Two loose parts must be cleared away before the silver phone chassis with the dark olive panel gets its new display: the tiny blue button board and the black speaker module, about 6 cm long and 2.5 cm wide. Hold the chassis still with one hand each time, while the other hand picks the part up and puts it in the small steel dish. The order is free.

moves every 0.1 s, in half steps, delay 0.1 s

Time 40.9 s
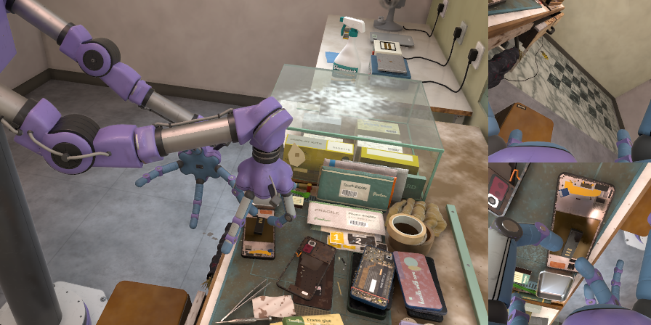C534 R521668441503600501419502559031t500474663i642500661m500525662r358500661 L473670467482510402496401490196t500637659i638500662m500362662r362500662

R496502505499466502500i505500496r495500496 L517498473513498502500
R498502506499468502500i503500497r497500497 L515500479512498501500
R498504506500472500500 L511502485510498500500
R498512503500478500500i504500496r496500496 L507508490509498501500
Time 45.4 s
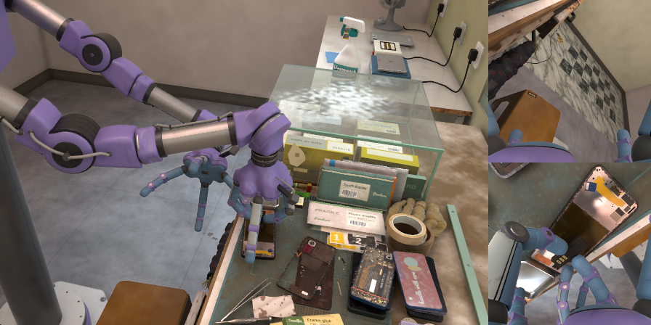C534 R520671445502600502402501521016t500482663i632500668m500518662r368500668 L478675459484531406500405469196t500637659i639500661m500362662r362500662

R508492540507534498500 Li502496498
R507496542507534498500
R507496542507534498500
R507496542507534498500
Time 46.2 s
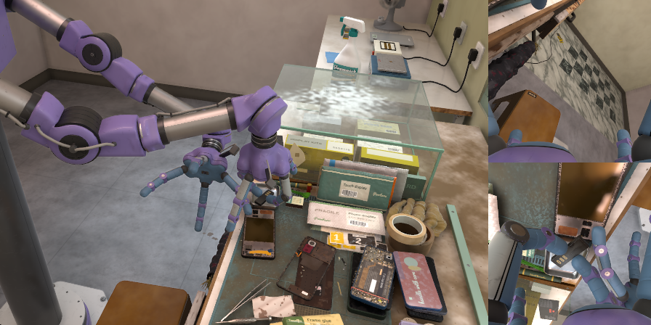C534 R523668462508599508425501566016t500482663i632500668m500518662r368500668 L478675459484531406500405469196t500637659i638500662m500362662r362500662

R506502539504532495500
R506506539504530495500
R506522526504522495500
R501538513501512498500
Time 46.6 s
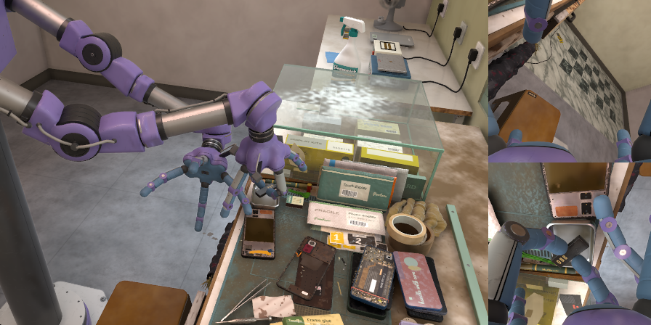C534 R524669471514599509443501582016t500482663i632500668m500518662r368500668 L478675459484531406500405469196t500637659i638500662m500362662r362500662

R500538503
R502528501
R501514498
R500504500
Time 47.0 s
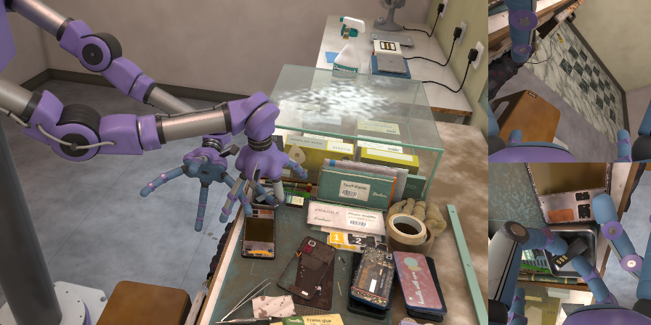C534 R525676471514599508445501584016t500483662i632500668m500518662r368500668 L478675459484531406500405469196t500637659i638500662m500362662r362500662

hold
Li503497498
Ri499500500m500498500r500500501
Rt500501500i499500500m500499500r500500501
Rt500499500i501500500m500501500r501500500
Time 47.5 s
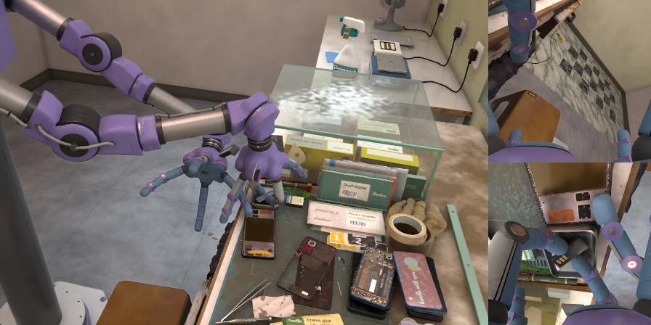C534 R525676472515599508445501584016t500483663i632500668m500518662r368500668 L478675459484531406500405469196t500637659i638500661m500362662r362500662

Rt500496500i501500500m500503499r501500500
Rm500504500
Rm500504500
Rt500498500
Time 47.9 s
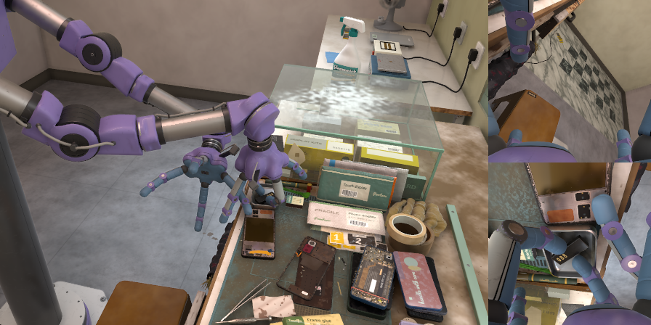C534 R524676472515599508445501584020t500480662i632500669m500520662r369500668 L478675459484531406500405469196t500637659i639500661m500362662r362500662

hold
Rm501503501
Rt500498501
R501500498 Li502496498
R501488496
R499474487 Li501496498
R502476464499500502500i505500496m500499500r495500497
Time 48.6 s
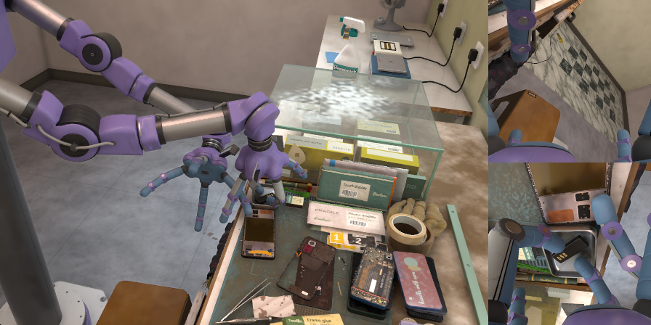C534 R524675471514599508445501584027t500477663i632500669m500523662r369500668 L478675459484531406500405469196t500637659i638500661m500362662r362500662

R500490438498500503500t500504500i514500489m500496500r485500489
R502498420496502505500t500502499i512500491m500498499r488500491
R502500410496504505500t500503500i509500492m500497500r491500493 Li504497497
R502498410498514506500t500501499i502500498m500498499r497500498
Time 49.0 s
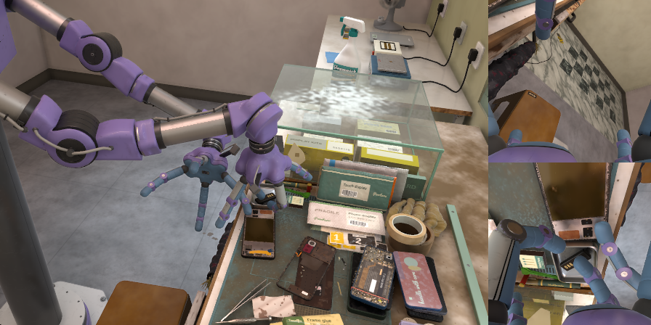C534 R524672460513599507446501584022t500480663i643500661m500521662r358500660 L478674459484531406500405469196t500637659i636500662m500362662r362500662

R501500414498526506500t500501501i502500498m500498501r498500498 Li505497497
R502500420498532503500t500502499i501500500m500498499r501500501 Li504497497
R501500424498532503500t500500501i501500499m500501501r500500499
R502500430498530506500m500500501r499500499
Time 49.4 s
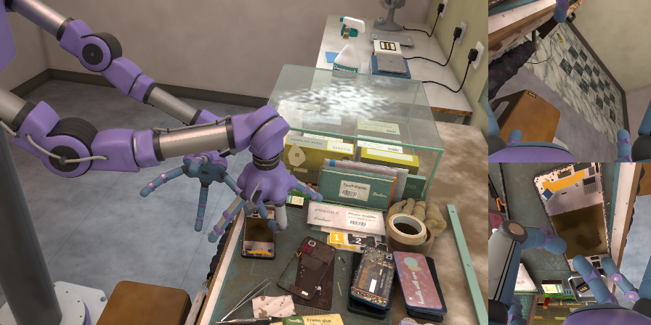C534 R525672443510599504457501590020t500481663i645500658m500519662r355500658 L478675459484531406500405469196t500637659i638500661m500362662r362500662

R502502437498526506500r499500499
R501504448498522503500i504500497
R501506458499518502500i503500497
R500514476i503500497
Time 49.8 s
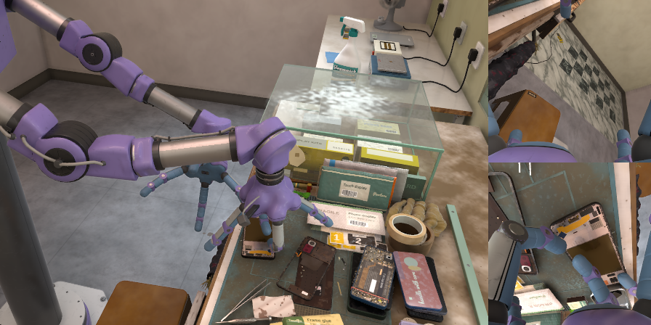C534 R525672427507600501479501598019t500481663i643500660m500519663r354500657 L478675459484531406500405469196t500637659i638500661m500362662r362500662

R501522488500504500500
R501518498
hold
hold
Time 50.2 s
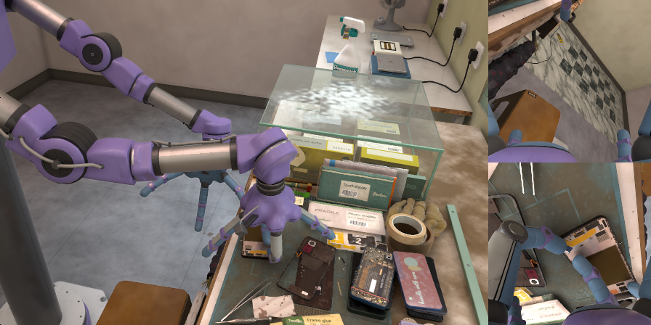C534 R525676424507600500484501599019t500481663i646500658m500519663r354500657 L478675459484531406500405469196t500637659i638500661m500362662r362500662

hold
hold
R499506502
R499510502
R500512500
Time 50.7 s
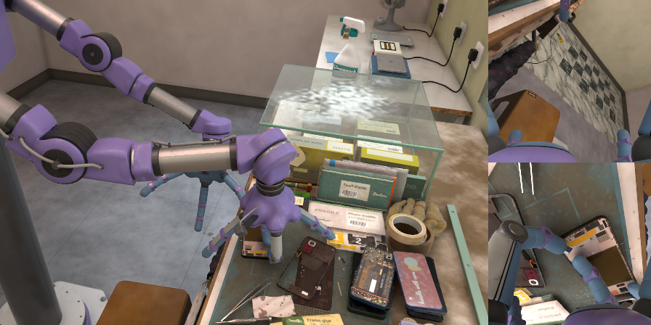C534 R525677424507600500484501599019t500481663i646500658m500519663r354500657 L478675459484531406500405469196t500637659i638500661m500362662r362500662

R501510498
R500510500
R499506502t500499501 Li503496498
R499504502
Rt500504501m500496500
hold
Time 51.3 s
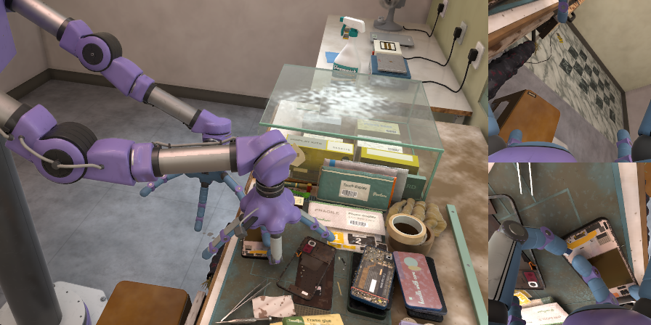C534 R525677424507600500484501599018t500481662i646500658m500519662r354500657 L478675459484531406500405469196t500637659i639500661m500362662r362500662

R500502500m500495500 Li502496498
R500502500t500504501m500496501
Rt500504501m500496501
Rt500505500m500496500 Li502496498
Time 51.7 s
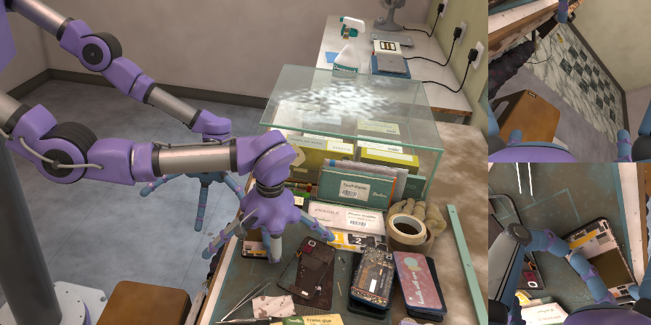C534 R525677424507600500483501599008t500486662i646500658m500513662r354500657 L478675459484531406500405469196t500637659i639500661m500362662r362500662

Rt500505500m500495500
Rt500501499i499500501m500498499r501500501
Ri495500504m500498497r505500504
R500504500i493500506r506500505
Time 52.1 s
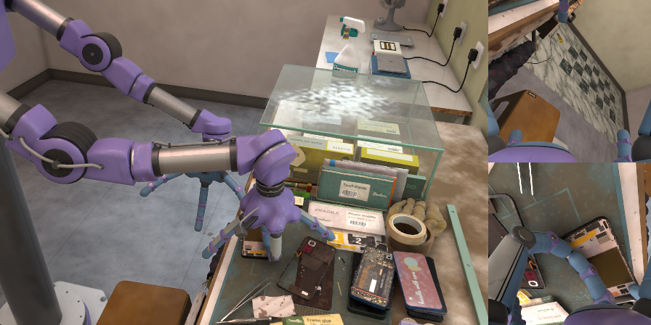C534 R525677424507600500484501599003t500490664i646500658m500512664r354500657 L478674459484531406500405469196t500637659i638500662m500362662r362500662

Ri493500506m500498498r506500505
Ri495500504r505500504
Ri496500503r505500504 Li503497498
R500502500
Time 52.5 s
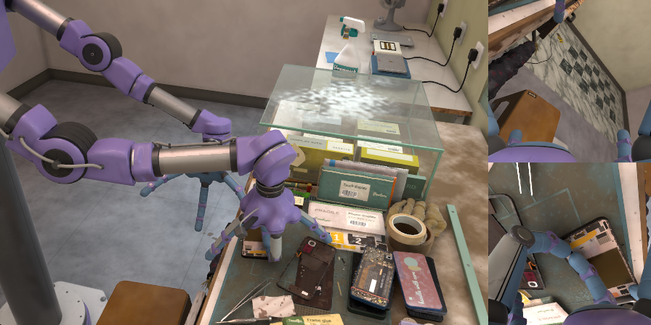C534 R525677424507600500484501599003t500489663i638500664m500512662r361500663 L478674459484531406500405469196t500637659i638500662m500362662r362500662

hold
hold
R500498500
R500490500
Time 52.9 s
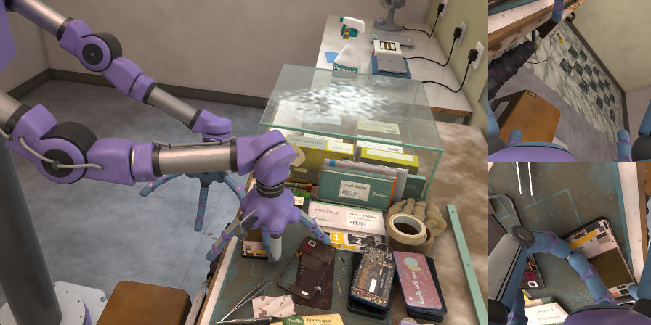C534 R525677424507600500484501599003t500489663i636500665m500512663r364500666 L478675459484531406500405469196t500637659i639500661m500362662r362500662

R500474503
R499462512500498500500
R498468536502496501500
R497482562503492502500 Li501497498
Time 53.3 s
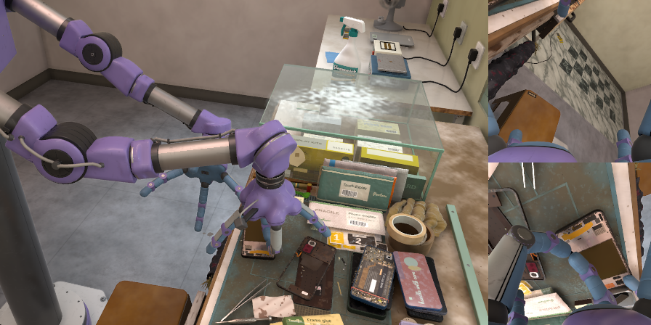C534 R525671426507600500483501598003t500489663i636500665m500512662r364500666 L478675459484531406500405469196t500637659i639500661m500362662r362500662

R496492576503490502500
R494494580503490502500
R495496578503492502500
R495496578503490502500 Li504496497
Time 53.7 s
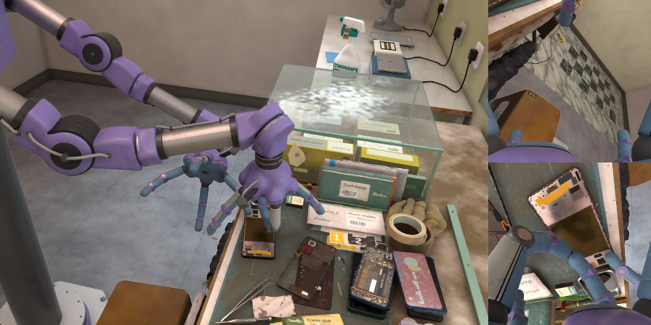C534 R524669442506600503476498597003t500489663i636500665m500512662r364500666 L478674459484531406500405469196t500637659i637500662m500362662r362500662

R495498578503490502500
R495498578503490502500
R495498578503490502500 L497502500i504497497
R495500578503490502500
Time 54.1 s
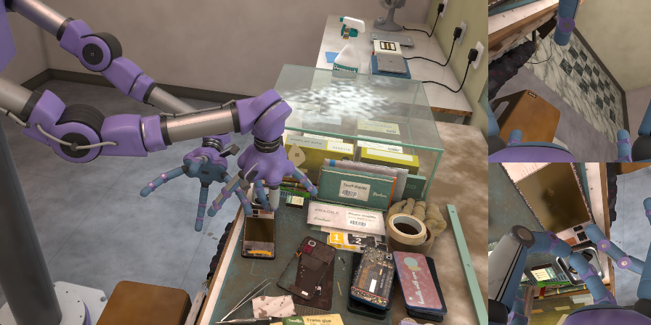C534 R522669459504600506469496595003t500489663i636500665m500512662r364500666 L478674459484531406500405469196t500637659i638500662m500362662r362500662

R495500578503492502500
R494502572503492502500
R496516554504494501500
R498532530503496500500
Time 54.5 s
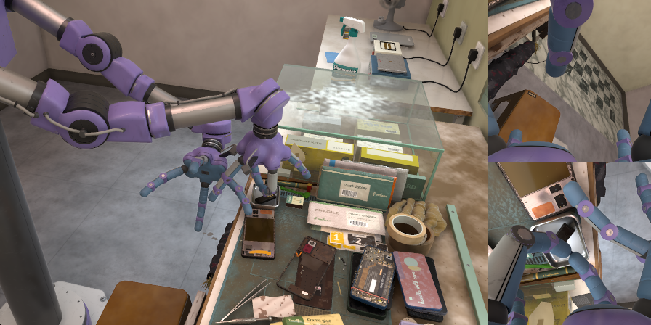C534 R521669475501600508463493593003t500489663i636500665m500512662r364500666 L478675459484531406500405469196t500637659i638500661m500362662r362500662

R501534513
R501526506
R500514500500500500500
hold
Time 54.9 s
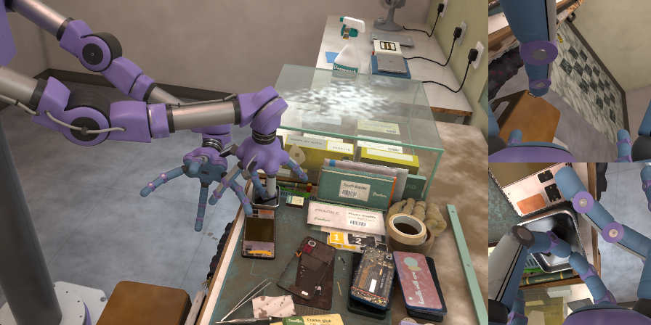C534 R521676477501600509462492592003t500489663i636500665m500512663r364500666 L478675459484531406500405469196t500637659i638500661m500362662r362500662

hold
hold
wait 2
Rm500499499 Li503496498
Rt500501500m500499500
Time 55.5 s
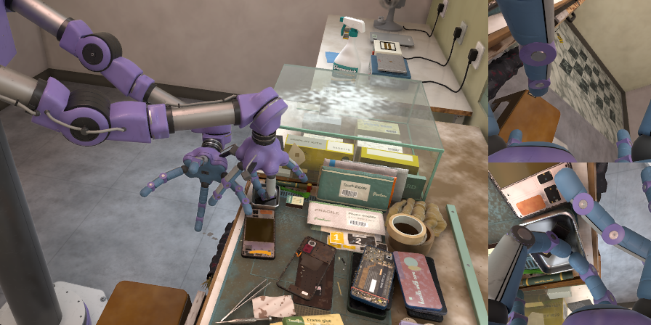C534 R521676477501600509462493592003t500489663i636500665m500512663r364500666 L478675459484531406500405469196t500637659i638500661m500362662r362500662

Rt500498500m500502500
Rt500496500m500504500
Rt500495500 Li502496498
hold
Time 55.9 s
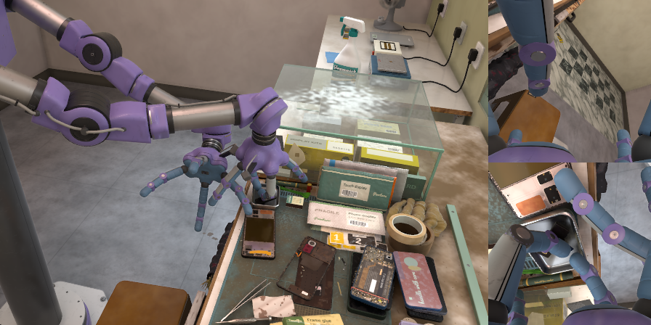C534 R521676477501600509462493592008t500487662i636500665m500514663r364500666 L478675459484531406500405469196t500637659i639500661m500362662r362500662

hold
Rt500498501
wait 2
R501494498t500499501
R501476496 Li502497498
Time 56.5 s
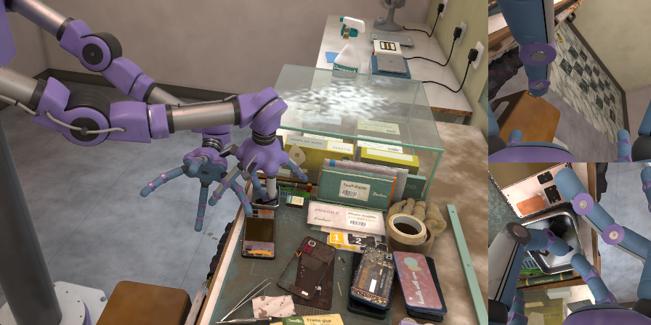C534 R521676477501600509462493592012t500484662i636500665m500516663r364500666 L478675459484531406500405469196t500637659i638500661m500362662r362500662

R499454487i503500498r497500498
R502436474i506500495r494500495
R504426461t500491500i507500494m500510500r493500494 L497500500
R506424455t500482501i506500495m500519501r494500495 L497494500498500503500
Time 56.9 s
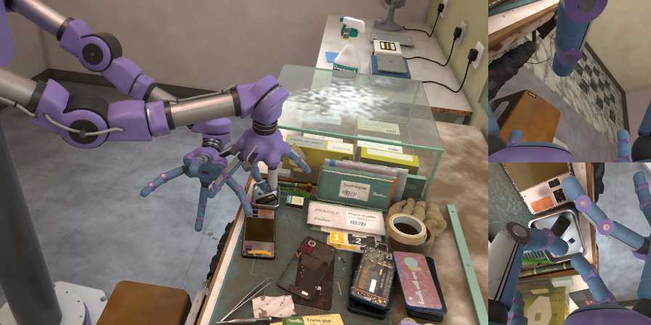C534 R521665473502600509462493592013t500484663i640500663m500516663r361500663 L478674459484531406500405469196t500637659i638500662m500362662r362500662

R506428455r495500496 L497490500493500502500
R504436461t500490501i503500498 L499486502492500501500
R504448468 L500484503491500499500i502501498
R503462475 L500482503491502496500i501502499
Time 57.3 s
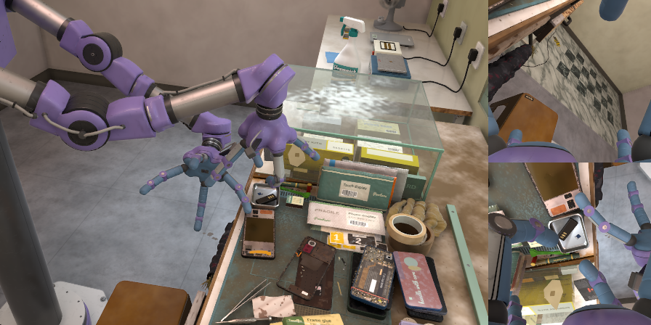C534 R522650464502600509462493592049t500466664i646500658m500534664r354500658 L478672459484526405500404473196t500637659i638497662m500362662r362500662

R502476484 L495484506492504497500i501503500
R501488491 L491486519497508500500
L484488535503514502500
L478488551506520502500
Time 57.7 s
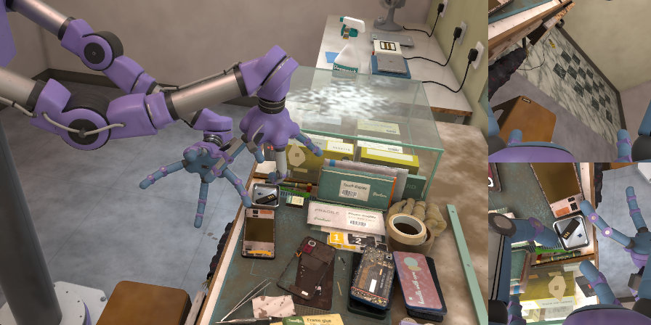C534 R522646462501600509462492592050t500466664i646500658m500535664r354500658 L477669462480523405498403477196t500637659i639500662m500362662r362500662

L474486563508524503500
L471488573510526503500
L471490580513528502500
L474490580514528501500
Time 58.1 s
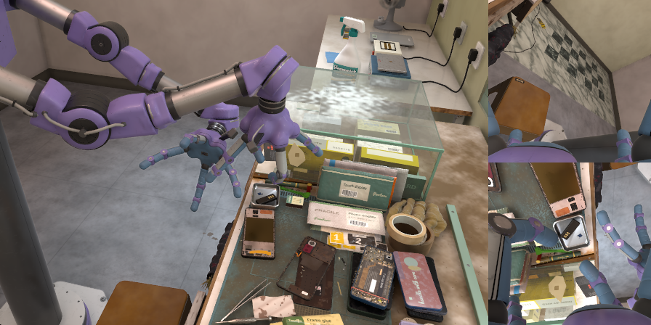C534 R522646462501600509462492592050t500466664i646500658m500535664r354500658 L471667476464529411495404471196t500637659i638500662m500362662r362500662

L476490577514524501500
L482492566513520502500
L486494554512516501500
L489500539507512500500
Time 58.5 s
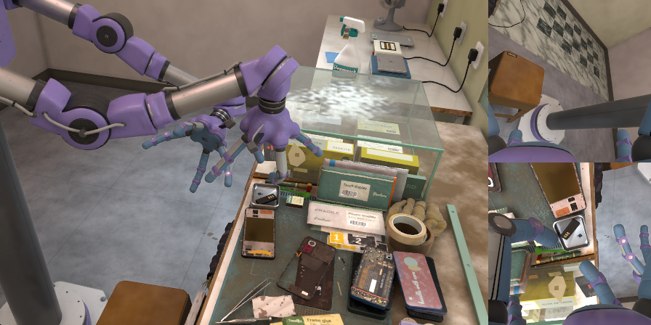C534 R522646462501600509462492592050t500466664i646500658m500535664r354500658 L467666490453536420491407463196t500637659i638500662m500362662r362500662

L493498522504508501500
L495500511
hold
hold
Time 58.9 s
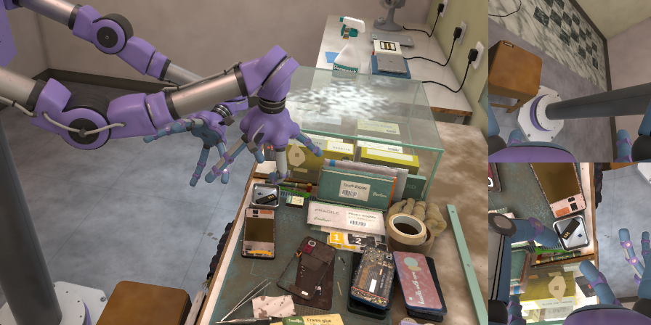C534 R522646462501600509462492592050t500466664i646500658m500535664r354500658 L465666496448539424489409460196t500637659i638500662m500362662r362500662

hold
hold
hold
hold
